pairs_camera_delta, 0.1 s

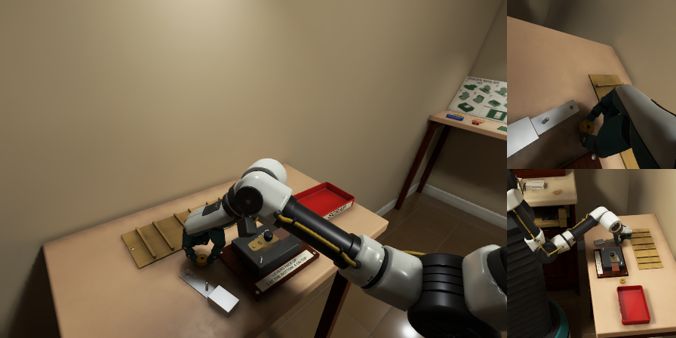R -107 184 550, -12 88 47, -99 -14 2, 9, tips 15 30 124, 16 64 125, 7 45 62, -10 43 56, -22 42 51. Base. Camera 1313, 9 -88 -47

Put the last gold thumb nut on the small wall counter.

position x=+0 y=+0 z=+0 rotation rx=+0.2 ry=+0.0 rz=+0.2 grip=-9 thumb thumb_x=+2 thumb_y=+17 thumb_z=-5 index index_x=+2 index_y=-17 index_z=-6 middle middle_x=+0 middle_y=+0 middle_z=+0 ring ring_x=+0 ring_y=+0 ring_z=+0 little little_x=+1 little_y=-1 little_z=+1 | base forward=+0 left=+0 turn_left=+0.0
